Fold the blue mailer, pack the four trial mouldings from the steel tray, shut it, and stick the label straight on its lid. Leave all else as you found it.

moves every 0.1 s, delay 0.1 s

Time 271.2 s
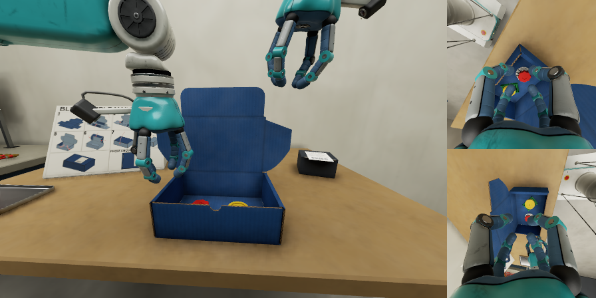C515 R525485322490597523423507436026t500476621i516500620m500516620r484500620e596458291 L471528315499600507403497523037t500525623i525500623m500475623r475500623e403470293 E500514

R477485513505501502500t500499501i509500503m500509503r491500503 L496504507501515501500e497499499
R479485514504500502500t500498501 L496504507501514501500
R480486516504500502500 L497504507501514501500
R483489518504500501500 L497505507501515501500
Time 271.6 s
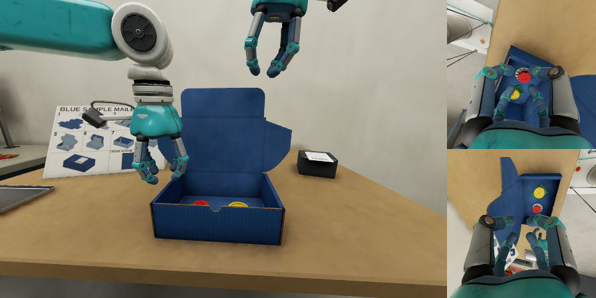C515 R516479329487595529423509437034t500476623i523500623m500523623r477500622e587455293 L470530318499600508410495543037t500525623i525500623m500475623r475500623e402471292 E500514

R485491521503500501500 L496504507501515500500
R488493524502500501500 L496504507501515500500
R493496526502500501500 L497504507501515501500
R498499527 L497504507501515501500
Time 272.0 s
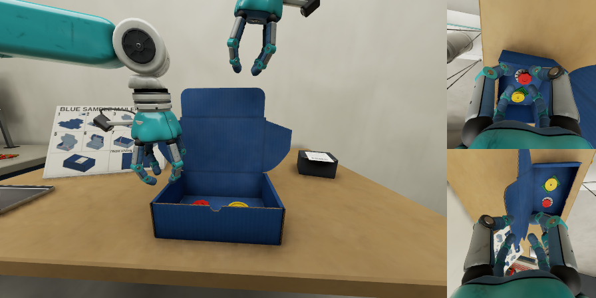C515 R511477341486594532422510438036t500475623i524500623m500524623r476500623e580454294 L468533322500600510424494565037t500525623i525500623m500475623r475500623e401472292 E500514

R501501528 L497504507501515501500
R500501523 L496503505501512501500
R500500511 L498501502
hold
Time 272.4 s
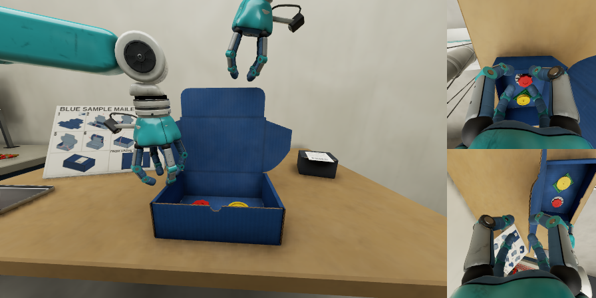C515 R511478349486594532422510438036t500475623i524500623m500524623r476500623e575455295 L467535324501599510434493574037t500525623i525500623m500475623r475500623e400474292 E500514

hold
R501499499
hold
hold
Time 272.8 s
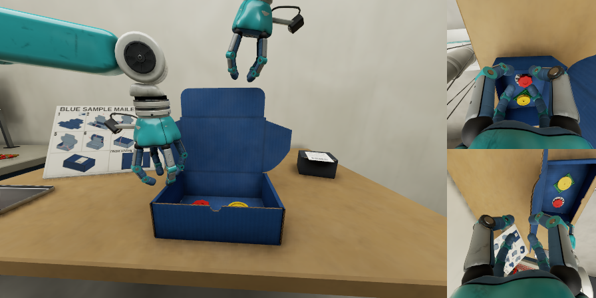C515 R511478349486593533422510438036t500475623i524500623m500524623r476500623e575455295 L467535324501599510433493574037t500525623i525500623m500475623r475500623e400474292 E500514

L501498498
hold
hold
hold
R501508496501500500500 L501507500
